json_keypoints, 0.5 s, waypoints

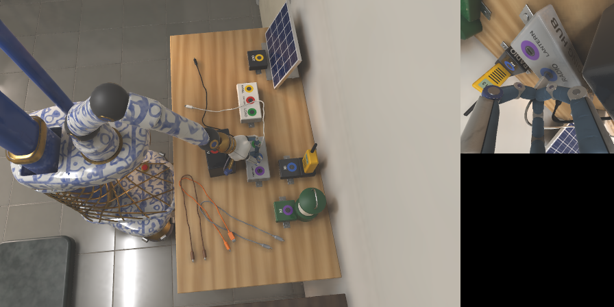R 640 -102 880, 67 4 -74, -31 92 -23, 0, tips 0 -10 133, 5 2 132, -7 6 133. Base. Camera 519 -564 2034, 2 38 -93, 100 -10 -2
{"arm": {"points": [559.8, -107.4, 969.5, 643.1, -111.6, 882.6, 636.7, -92.7, 878.0], "thumb": [0.0, -9.9, 133.1], "index": [4.8, 2.0, 131.5], "middle": [-7.4, 6.0, 133.5]}, "base": [0.0, 0.0, 0.000]}

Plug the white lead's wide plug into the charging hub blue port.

{"arm": {"points": [563.6, -104.4, 967.0, 645.2, -109.8, 878.6, 638.9, -90.9, 874.0], "thumb": [0.0, -3.5, 128.6], "index": [-1.7, -0.7, 126.9], "middle": [-0.4, 0.0, 127.4]}, "base": [0.1, 0.1, 0.000]}
